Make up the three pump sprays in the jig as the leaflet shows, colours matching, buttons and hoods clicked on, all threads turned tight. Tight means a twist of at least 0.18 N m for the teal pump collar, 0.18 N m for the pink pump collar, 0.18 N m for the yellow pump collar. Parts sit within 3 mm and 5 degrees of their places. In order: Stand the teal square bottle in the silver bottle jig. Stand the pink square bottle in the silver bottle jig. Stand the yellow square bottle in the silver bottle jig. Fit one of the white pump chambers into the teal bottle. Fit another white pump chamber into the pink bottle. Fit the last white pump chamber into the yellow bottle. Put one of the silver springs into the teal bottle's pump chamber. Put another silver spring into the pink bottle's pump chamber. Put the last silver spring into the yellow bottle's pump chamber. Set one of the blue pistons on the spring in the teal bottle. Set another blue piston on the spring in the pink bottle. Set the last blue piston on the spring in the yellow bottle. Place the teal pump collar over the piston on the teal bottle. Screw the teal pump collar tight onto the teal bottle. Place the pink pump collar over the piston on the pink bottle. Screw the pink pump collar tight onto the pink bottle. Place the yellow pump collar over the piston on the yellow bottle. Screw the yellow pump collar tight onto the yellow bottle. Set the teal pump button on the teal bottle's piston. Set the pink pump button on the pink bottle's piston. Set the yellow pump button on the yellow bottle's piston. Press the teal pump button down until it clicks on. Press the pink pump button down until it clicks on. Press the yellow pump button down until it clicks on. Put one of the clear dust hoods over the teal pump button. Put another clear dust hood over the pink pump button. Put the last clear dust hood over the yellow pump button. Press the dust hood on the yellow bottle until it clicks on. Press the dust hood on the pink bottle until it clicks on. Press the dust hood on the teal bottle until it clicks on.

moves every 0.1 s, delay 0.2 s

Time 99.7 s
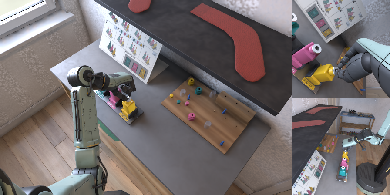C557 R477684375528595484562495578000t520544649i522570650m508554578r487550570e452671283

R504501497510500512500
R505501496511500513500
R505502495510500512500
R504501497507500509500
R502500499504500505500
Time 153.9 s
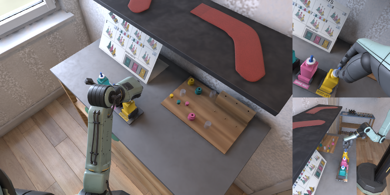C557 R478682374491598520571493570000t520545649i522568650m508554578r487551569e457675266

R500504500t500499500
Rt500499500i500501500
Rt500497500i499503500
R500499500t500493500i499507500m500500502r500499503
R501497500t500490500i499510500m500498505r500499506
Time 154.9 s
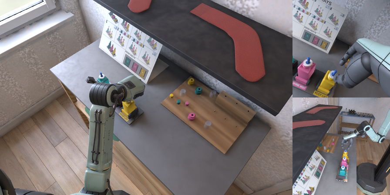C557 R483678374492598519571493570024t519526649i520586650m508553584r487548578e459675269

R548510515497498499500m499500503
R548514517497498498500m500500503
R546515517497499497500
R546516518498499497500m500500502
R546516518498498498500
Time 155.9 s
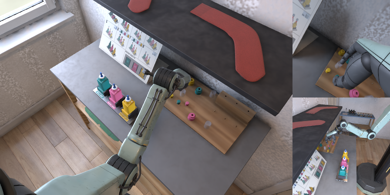C557 R534693391496600506566499575028t519524649i520589650m508552590r487549579e480664291

R545517519498498497500
R542515517
R537514515499499498500
R534514513499499498500
R530513512
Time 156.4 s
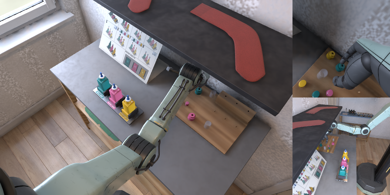C557 R558702400498600501564500577028t519524649i520589650m508552590r487549579e494652303

R521510509500500498500
hold
R500501501
hold
hold
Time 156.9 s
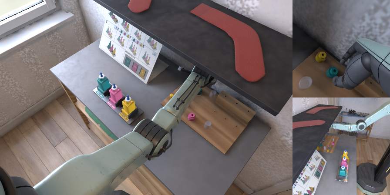C557 R568706403500600500563500577028t519524649i520589650m508552590r487549579e501644308

hold
hold
R500501501
hold
hold
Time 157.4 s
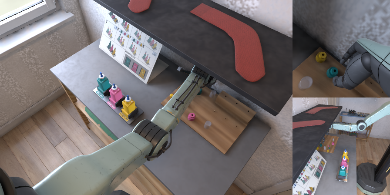C557 R568706403501600500563500577028t519524649i520589650m508552590r487549579e500644308

hold
R498511502
R496521503
R496521502
R499516501
R500509500
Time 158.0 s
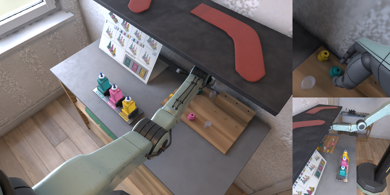C557 R567711404500600500563500577028t519524649i520589650m508552590r487549579e500643309

hold
hold
hold
hold
hold
hold
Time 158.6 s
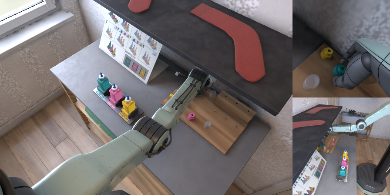C557 R567715404501600500563500577028t519524649i520589650m508552590r487549579e501642310

R500499499
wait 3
Rt500504500i500496500
Rt500505500i500495500
Rt500505500i500495500
Rt500504500i500494500
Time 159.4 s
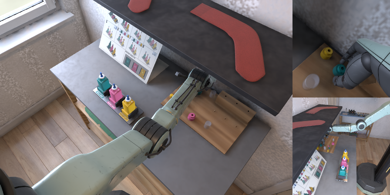C557 R567715404501600500563500577023t519527649i520586650m508552590r487549579e501643309

Rt500504500i500494500
R500500499t500504500i501494500
Rt500500499i500498500
Rt501505499i501494499m500500499r500500499
Rt501510498i501490497m500500496r500500496
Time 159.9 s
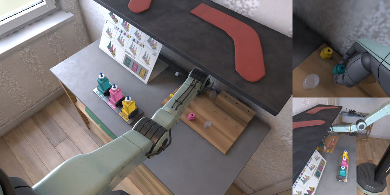C557 R567715404501600500563499577017t519530649i520581651m508552590r487549579e500643309

Rt501513497i502487496
R496493500m500500496r500500496
R490481501t501514497i502488497m500500496r500500497
R479473501500496500500m500500496r500500497
R465473501500490501500m500500496r500501497
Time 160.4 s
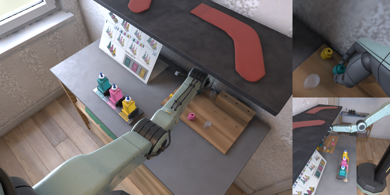C557 R565711404501600500563499577015t519531648i521579650m508553584r487549574e499645308

R455478501500485501500
R451483501499484500500m500500496r500501497
R449488501499484500500
R448490501500484501500t502513497m500501497r500501497
R448492500500484501500
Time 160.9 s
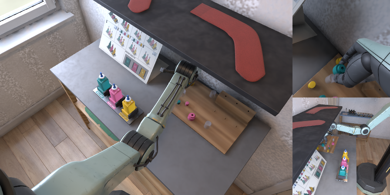C557 R541700405501600500542499591015t519532648i521579650m508553578r487550570e488655302

R448493499499485501500
R447493499499485501500
R447492500500484501500
R448492500500484501500
R448490501499485501500
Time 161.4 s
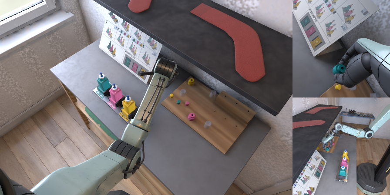C557 R512695404501600501514499599016t520532648i521579650m508554576r487551568e478661298

R448488502499485501500
R449486503500484501500
R450484504500484501500
R451481505499484501500
R452480506499484501500
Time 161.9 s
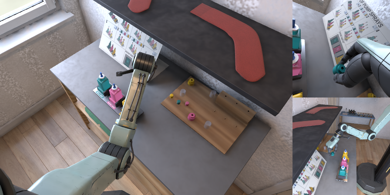C557 R487689405501600501488499599016t520532648i521579650m508554576r487551568e472662298

R452480507500484501500
R452480506500484501500
R452480506500484501500
R456484505499487501500
R463488505500493501500
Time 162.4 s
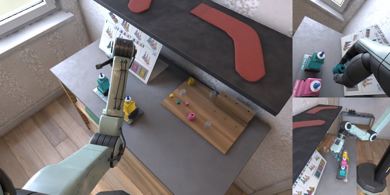C557 R458677409501600500456500590016t520532648i521579650m508554576r487551568e464658307

R475493503500498501500
R489496501
hold
R501500500
hold
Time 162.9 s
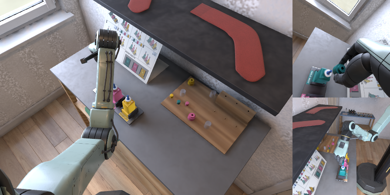C557 R446673410500600500451500587016t520532648i521579650m508554576r487551568e460656310

hold
R497506498500500499500t503513497i501488497m500501499r500501500
R494512495
R493515494500500499500
R494515495
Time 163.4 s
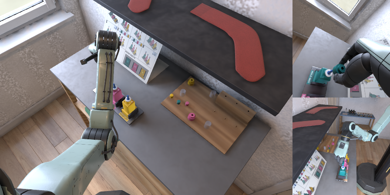C557 R445676409501600500451501587016t521532648i520579650m508554576r487552568e459657309

R497514497
R499511499
R500508500
R500506500500499500500
R500505500500493500500
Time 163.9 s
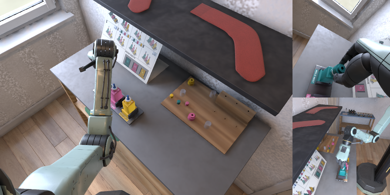C557 R444683408501600500451501587016t521532648i520579650m508555576r487552568e458659305

R500504500500487500500
R500504501500484500500
R500504501500482500500
R500503500500481500500
R499503499500481500500t500513497
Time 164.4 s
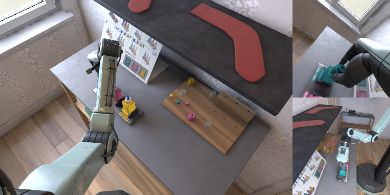C557 R444686408502600500432501573016t521532648i520579650m508555576r487552568e460657309

R500502500500482501500
R500502500500483501500
R500502500500489500500
R500503500
hold
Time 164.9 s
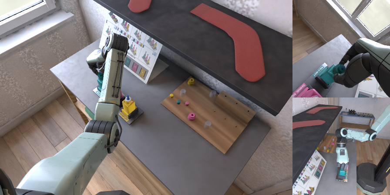C557 R443687408501600501412501548016t520532648i520579650m508555576r487552568e463652315

hold
R500500499500514500500
R500500500500529500500
R500500499500535500500
R500500499500537500500
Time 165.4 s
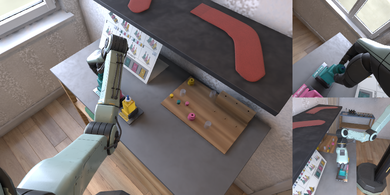C557 R443688408501600500424501565016t519532648i520579650m508555576r487552568e461655310

R500500500501537500500
R500500500501537499500
R500500500500536499500
R500500500500536500500
R500500500500536500500
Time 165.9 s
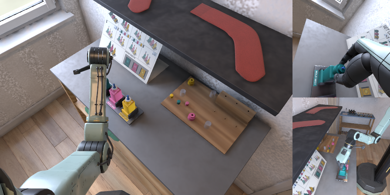C557 R443688408501600500477501597016t519532648i520579650m508555576r487552568e456662301

R500500500500537499500
R499500500500538499500
R499500499500538499500
R500500499499538499500
R500500500499539499500
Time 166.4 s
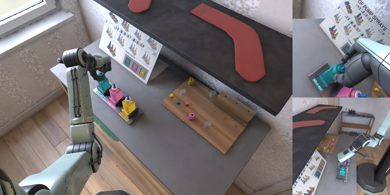C557 R443688408500600499551501586016t519532648i520579650m508555576r487552568e446661301

R500501500499540499500
R499500500499540499500
R499500500499540500500
R500500500499537500500
R500500499499531500500
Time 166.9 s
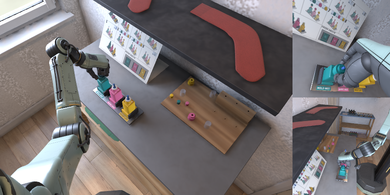C557 R443688408499600499596501527016t519532648i520579650m508555576r487552568e437650315

R499500499499518500500
hold
Rt503513497
hold
R500500500
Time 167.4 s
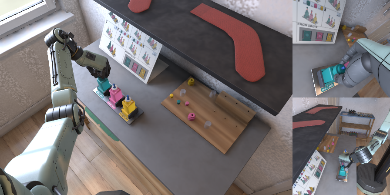C557 R443688408499600499600501498016t519532648i520579650m508555576r487552568e435642323

R500500500500499500500t502509498i501491498
R500500500500497500500t500503500i500497500
R500500500500494500500t499500500i500501500
R500500500500486500500t500499500
R500500500500476500500
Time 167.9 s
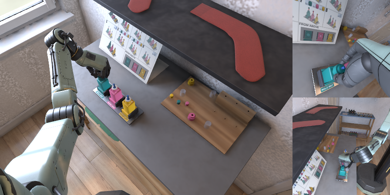C557 R443688408499600499600501502017t520531649i520580650m508555576r487552568e435642322

R500500500501467500500t500499500i500501500
R501500499501461500500t500497500i500503500
R501500499501460500500t499496500i499503500
R501500500501460500500t500498500m500499502r500499502
R500500500500460501500t500499500m500499506r500498506
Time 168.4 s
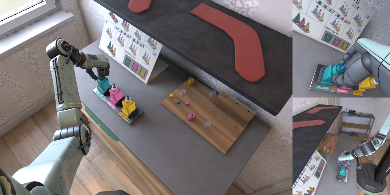C557 R443688408501600499579500561023t520527649i520584650m508555576r487552568e441657307

R500500500500462501500i500501500m500500507r500497508
R501500501501463501500m500500507r500498508
R501500501501464501500m500500503
R500500500500464501500m500500503r500500503
R500500500500464501500m500500503r500500502
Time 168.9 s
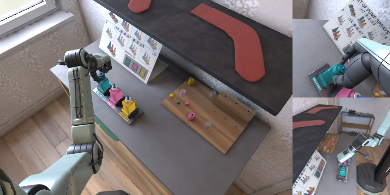C557 R443688408501600500518500598024t520527649i520586650m508553584r487548578e450663299

R500500501500465501500
R500500501500464501500m500500503
R500500500499463502500
R500500500499464502500
R501500500499466501500m500499501
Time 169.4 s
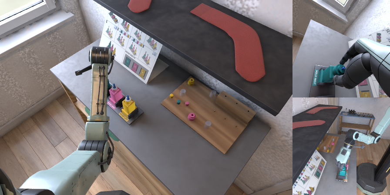C557 R443688408501600500451500587024t520526649i520586650m508553588r487548580e458660304

R501499500500475501500
R500499500500488501500
hold
hold
hold
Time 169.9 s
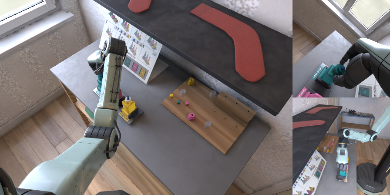C557 R443688408500600501423500564023t520526649i520586650m508552589r487548580e462655311

R500500500499498500500t500504500i501495500
R500500500499496500500t500505500i501494500
R500500500500497500500t499505500i500494500
Rt499504500i500494500
Rt500503499i500496499
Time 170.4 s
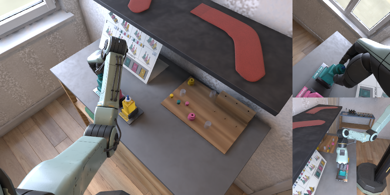C557 R443688408500600500421500561018t520530649i521581650m508552589r487548580e462654312

R500500499500502500500t501509498i501491497m500500498r500500497
R500500500500503500500t501515496i502486496m500500496r500500496
R500499500500505500500i502486496
R500500500500516500500t501516496i502485496m500500496r500500497
R500500500500528500500m500500496r500500497
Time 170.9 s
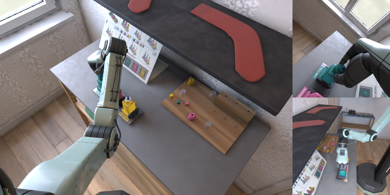C557 R443688408500600500423500564015t519532648i520579650m508552586r487548576e462655311

R500500499500534500500m500500496r500500497
R500500499500536500500t502515496m500500496r500501497
R501500499500536500500m500500496r500501497
R500500500500536499500
R500500500500536499500m500501497r500501497
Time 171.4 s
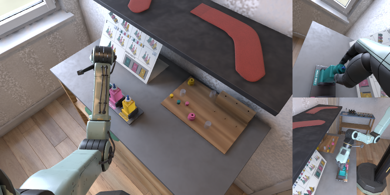C557 R443688408499600499468500595015t519532648i520579650m508552580r487549572e457661302

R500500499500536499500
R500500499500536499500
R500500500500537499500m500501499r500502499
R500500500500538499500
R500501499500538499500
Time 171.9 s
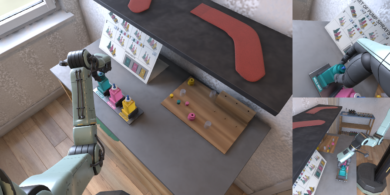C557 R444688408499600500542500591016t519532648i520579650m508554576r487551568e447663300

R500500499499539499500
R500500500499541499500
R500500500499541500500
R499500499499540500500
R500499499499537499500
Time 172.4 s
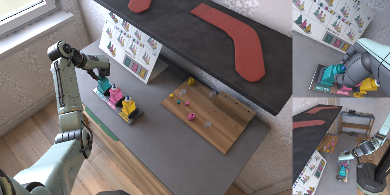C557 R444688408499600501592500538016t519532648i520579650m508554576r487552568e439653311

R500499499499527499500
R500499499499513500500t503515497
hold
hold
hold
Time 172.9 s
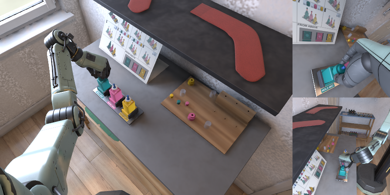C557 R444688408500600500600500498016t520532648i520579650m508554576r487552568e435643321

hold
R500500501500498500500t501508498i501492498
R500500500500494500500t500501500i500499500
R500500500500486500500t500499500i500501500
R500500500500477500500
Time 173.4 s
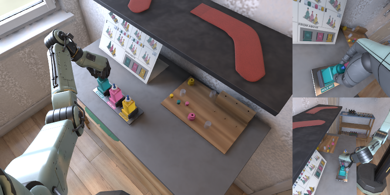C557 R444688408500600500600500503017t520531649i520580650m508554576r487552568e435644321

R500500499500468500500t500499500i500501500
R500500499501462500500
R501500500501460500500t500496500i500504500
R501500500500460500500
R500500501500460501500m500499504r500498503
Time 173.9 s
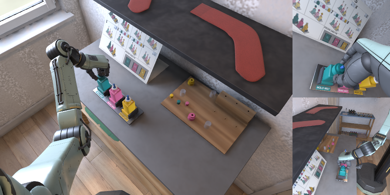C557 R444688408500600500580500560021t520529649i520583650m508554576r487552568e441657307

R500501501501461501500t499500500m500498508r500497507
R500500500501463501500m500498509r500497508
R500500500500464501500m499500507r500499507
R500500500500464501500m499500505r500500505
R500500500500464501500r500500503
